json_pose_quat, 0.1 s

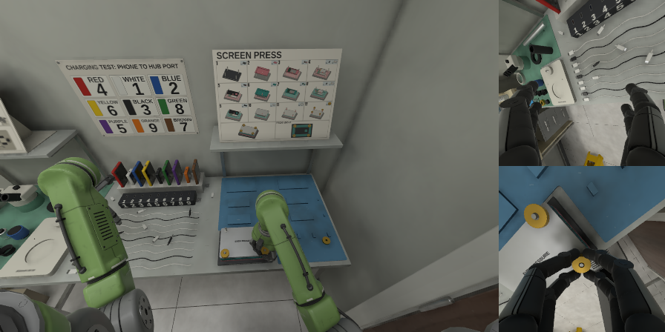R 393 -41 74, 0 1 -100, -56 -83 0, 3, tips 19 -10 146, 18 9 146, -18 10 146, -18 -10 146. L 417 505 223, 19 47 -86, -26 -82 -50, 126, tips 18 74 147, 18 -74 146, -18 -74 146, -18 74 147. Base. Camera 115 4 723, 74 3 -67, 4 -100 0
{"right": {"position": [0.393, -0.041, 0.074], "rotation": [0.003, -0.957, 0.290, 0.000], "gripper": 0.003, "thumb": [0.019, -0.010, 0.146], "index": [0.018, 0.009, 0.146], "middle": [-0.018, 0.010, 0.146], "ring": [-0.018, -0.010, 0.146]}, "left": {"position": [0.417, 0.505, 0.223], "rotation": [0.255, -0.953, 0.151, -0.061], "gripper": 0.126, "thumb": [0.018, 0.074, 0.147], "index": [0.018, -0.074, 0.146], "middle": [-0.018, -0.074, 0.146], "ring": [-0.018, 0.074, 0.147]}, "base": [0.000, 0.000, 0.000]}

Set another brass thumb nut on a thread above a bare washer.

{"right": {"position": [0.393, -0.041, 0.073], "rotation": [0.002, -0.852, 0.524, 0.000], "gripper": 0.000, "thumb": [0.018, -0.008, 0.146], "index": [0.018, 0.007, 0.146], "middle": [-0.018, 0.007, 0.146], "ring": [-0.018, -0.009, 0.145]}, "left": {"middle": [-0.018, -0.074, 0.147]}}
